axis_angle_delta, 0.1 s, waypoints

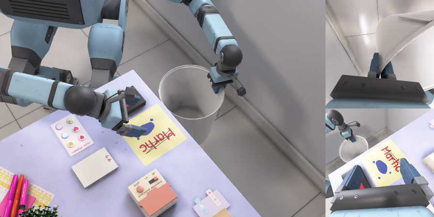R 493 395 832, -25 74 -62, 94 33 1, 94. L 158 637 569, 5 -11 -99, 49 -86 12, 10. Camera 1032 519 1724, -54 -5 -84, -15 99 3

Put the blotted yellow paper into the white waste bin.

right position: 0.7 1.8 0.0; rotation: 0.48 0.36 -0.80 3.9
left position: -0.4 -6.0 7.6; rotation: -0.23 -0.16 -0.96 6.4; gripper: 0.0
